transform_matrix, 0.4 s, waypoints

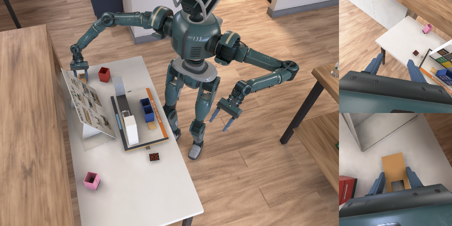R 398 -624 17, 39 32 -87, 62 -78 -1, 56. L 442 364 305, 75 -15 -65, -19 -98 1, 68. Base. Camera 1227 547 1411, -52 -30 -80, -52 85 2
right matrix: 0.682 0.621 0.386 0.398 0.534 -0.784 0.317 -0.624 0.499 -0.010 -0.866 0.017; gripper: 0.056
left matrix: 0.637 -0.189 0.748 0.442 -0.113 -0.982 -0.152 0.364 0.763 0.012 -0.646 0.305; gripper: 0.068
base: 0.000 0.000 0.000

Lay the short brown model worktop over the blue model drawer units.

right matrix: 0.681 0.621 0.388 0.398 0.537 -0.784 0.311 -0.624 0.497 -0.004 -0.868 0.082; gripper: 0.046
base: 0.000 0.000 0.001
